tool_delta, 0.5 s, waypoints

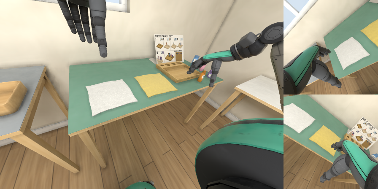R 292 200 380, -7 100 -4, -49 0 87, 96, tips 15 -12 123, 21 106 124, 4 106 125, -13 107 122, -28 104 102. L -105 75 266, 0 100 0, 50 0 -86, 96, tips 15 12 123, 21 -106 124, 4 -106 125, -13 -107 122, -28 -104 102. Base. Head -31 31. Camera 425, 7 66 75, 99 -11 0

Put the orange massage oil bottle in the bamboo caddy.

R605639544503512497500 L500500500
